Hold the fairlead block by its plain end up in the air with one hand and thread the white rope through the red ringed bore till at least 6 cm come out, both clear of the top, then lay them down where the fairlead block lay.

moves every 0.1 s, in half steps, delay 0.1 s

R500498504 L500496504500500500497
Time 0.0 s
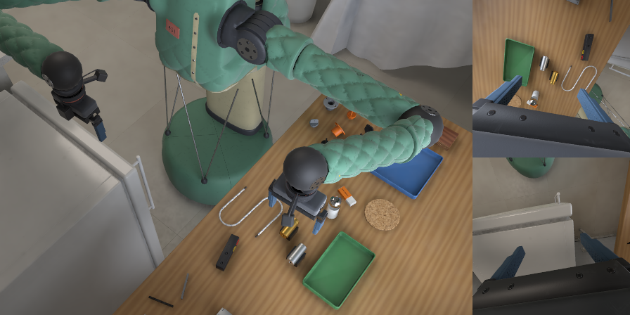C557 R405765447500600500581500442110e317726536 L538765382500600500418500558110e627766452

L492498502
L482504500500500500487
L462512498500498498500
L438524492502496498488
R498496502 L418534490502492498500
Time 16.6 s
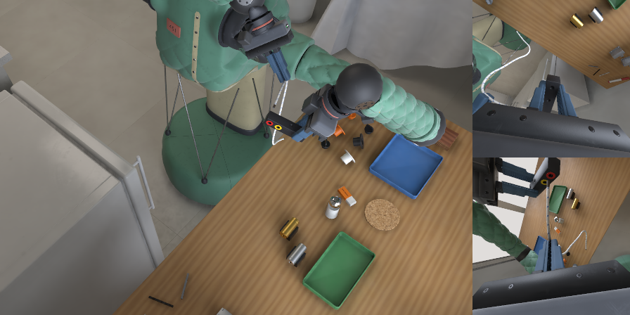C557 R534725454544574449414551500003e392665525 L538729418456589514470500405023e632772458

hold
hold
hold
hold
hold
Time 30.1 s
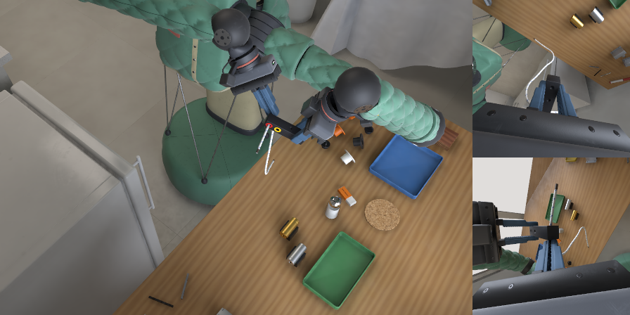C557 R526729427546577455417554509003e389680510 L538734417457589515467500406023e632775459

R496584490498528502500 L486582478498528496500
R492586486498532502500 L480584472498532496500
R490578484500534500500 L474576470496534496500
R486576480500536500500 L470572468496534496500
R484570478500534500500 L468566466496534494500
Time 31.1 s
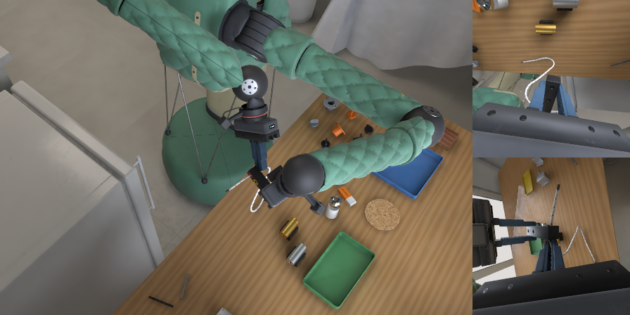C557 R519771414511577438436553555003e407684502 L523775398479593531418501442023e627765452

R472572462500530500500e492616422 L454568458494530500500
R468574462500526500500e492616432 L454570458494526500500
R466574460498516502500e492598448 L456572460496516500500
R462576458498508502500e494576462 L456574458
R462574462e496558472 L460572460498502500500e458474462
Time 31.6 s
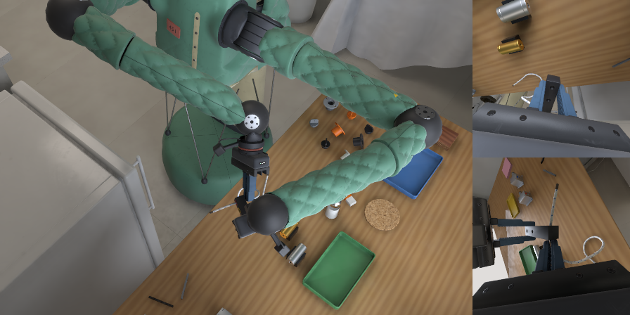C557 R510792403497577437449553568003e403708488 L511796386487594532408500461023e618753443

R466570466e484576468 L464568466e458474464
R470562470e474594466 L470562472e460470468
R474552476e472600468 L476550474
R482540482e476592474 L482540482
R488532488e488568482 L486530488
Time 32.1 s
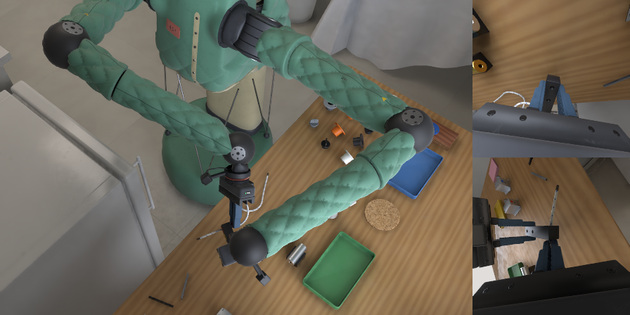C557 R503808395496577437450553568003e397724482 L503812378487594532408500462023e611748437

R494520494 L492518494
R496510500500500500511 L496510500e482486488
R498502502 L498500502
hold
hold
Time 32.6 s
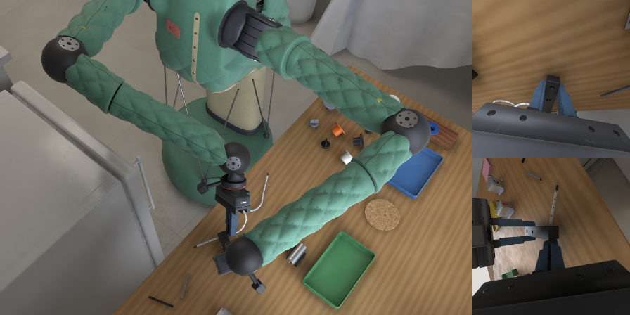C557 R501814393496577437450553568006e394732480 L501818376487594532408500462023e608746435

R500496502
R500494502 L500496502
R500490504
R500484512
R500476524498500500505
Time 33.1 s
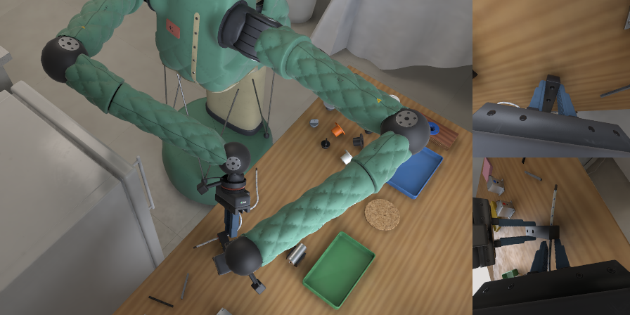C557 R501814393496577437450553568014e394732480 L501818376487594532408500461023e608746435

R500460540 L500498502494500498500
R500442550500500500523 L500500502488500496500
R500428552e490462514 L500500502482500492500
R500422550500500500513e492458516 L500502500478500490500
R500426540e492468514 L500502500478500490500
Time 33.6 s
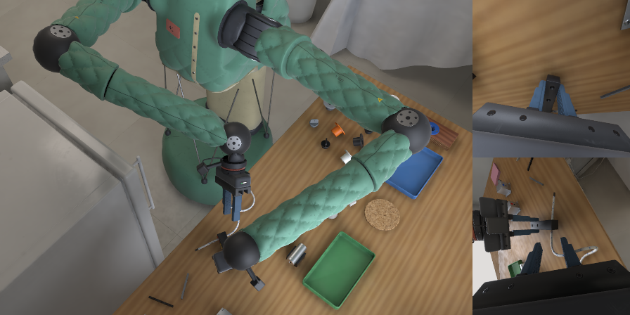C557 R501800404496577436449554568048e390720485 L501819375491597522408500462023e609746436

R498434530e494476512 L502502500482500492500
R498450520e500486506 L500498502488500496500
R498470512e502494502 L500498502494500498500
R500484506
hold
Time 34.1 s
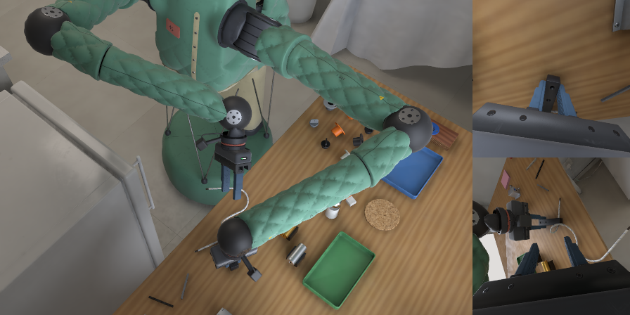C557 R501787409496577436450554568050e388714488 L501820375496599510408500462023e610746436

hold
hold
hold
hold
hold
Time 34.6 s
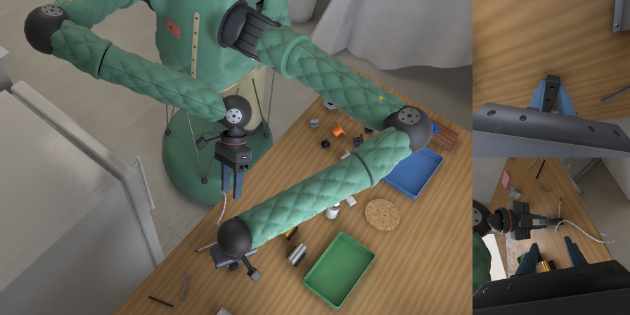C557 R501787409496577436450554568050e388714488 L501820375496599510408500462023e610746436

hold
hold
hold
hold
hold
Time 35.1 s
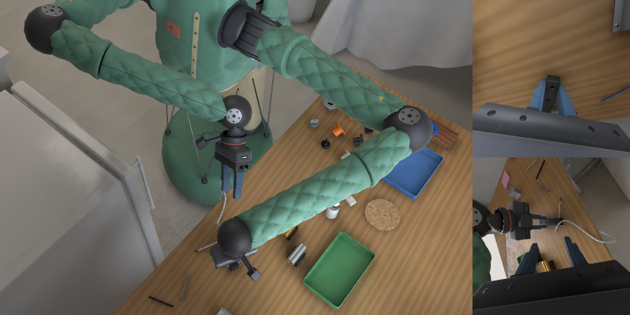C557 R501787409496577436450554568050e388714488 L501820375496599510408500462023e610746436

hold
hold
hold
hold
hold
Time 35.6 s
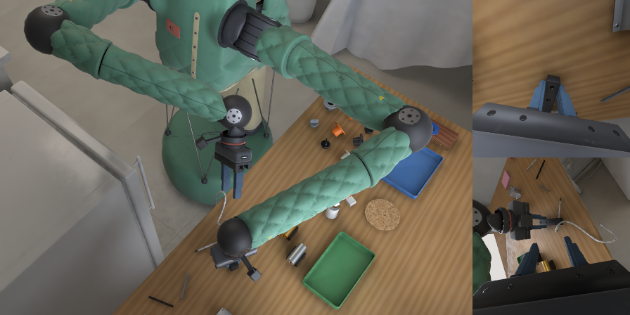C557 R501787409496577436450554568050e388714488 L501820375496599510408500462023e610746436

hold
hold
hold
hold
hold
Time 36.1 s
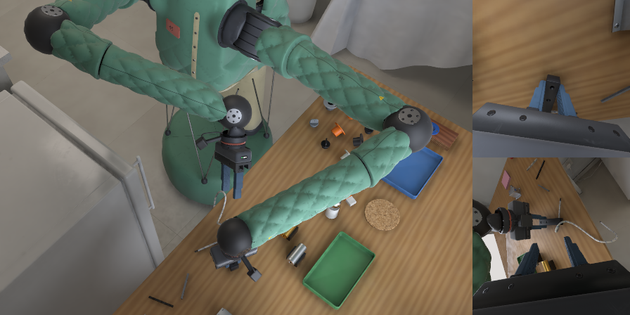C557 R501787409496577436450554568050e388714488 L501820375496599510408500462023e610746436

hold
hold
hold
hold
hold
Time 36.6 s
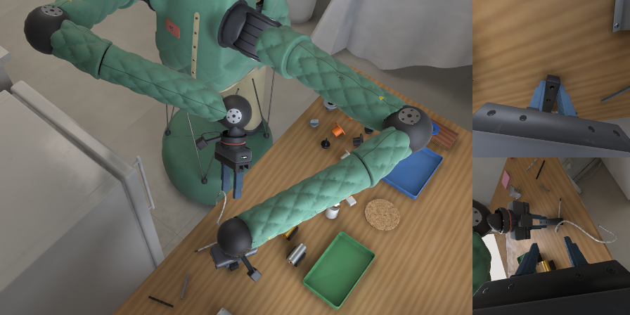C557 R501787409496577436450554568050e388714488 L501820375496599511408500462023e610746436

hold
hold
hold
L500496504498500500523
hold
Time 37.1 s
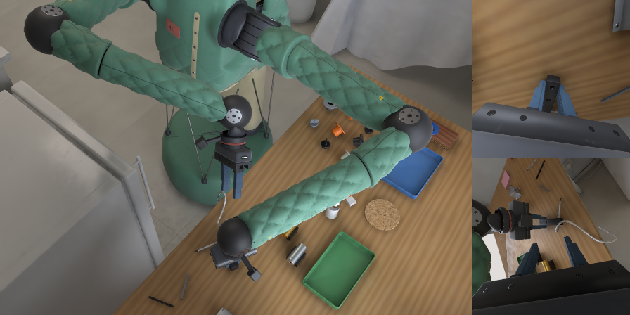C557 R501787409496577436450554568050e388714488 L501820375496599510408500462023e610746436

hold
hold
R498496504500500500497
R498502508502496500500
R498508512506492498500
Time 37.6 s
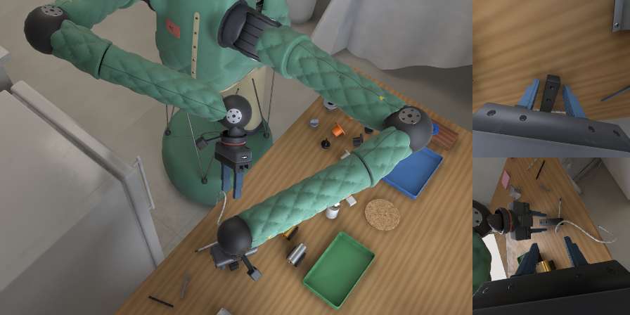C557 R501787410496577436450553568050e388714488 L501820375496599510408500462046e610746436

R496518520512482498495 L500492502
R494526528518472500491 L500484502
R494534532524464502500 L500468500
R496536532528456504495 L500452498
R498536530528454506500 L502434492
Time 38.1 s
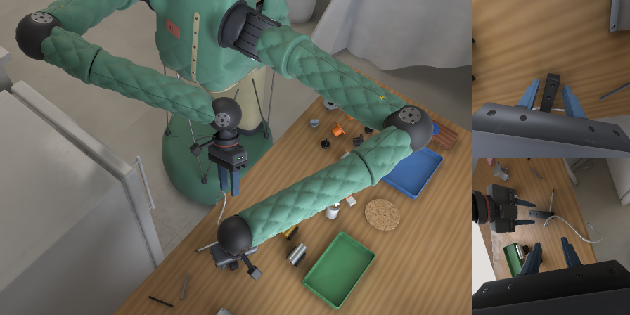C557 R500795416510586451433542561033e378724488 L502816375496599510408500461046e610745437

R496532526528454508496 L506424488
R496532526528452512500 L510416480
R494534524526452514496 L512416470e484476492
R494534522524454516500 L514424466e480478488
R492534518522454518497 L514438466e480480488
